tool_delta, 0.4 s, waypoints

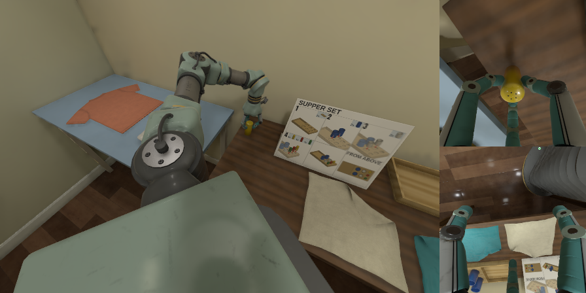R 427 325 -128, 0 100 0, -42 0 91, 142, tips 0 -82 147, 71 41 147, -71 41 147. L 157 536 601, 0 100 0, 92 0 -40, 31, tips 0 24 146, 22 -12 146, -19 -11 146. Base. Head 65 50. Camera 603, 0 77 64, 100 0 0

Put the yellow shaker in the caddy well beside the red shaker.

R500500500500500500500 L500500489500500500485t500481490i474514484m526515484 B500500500
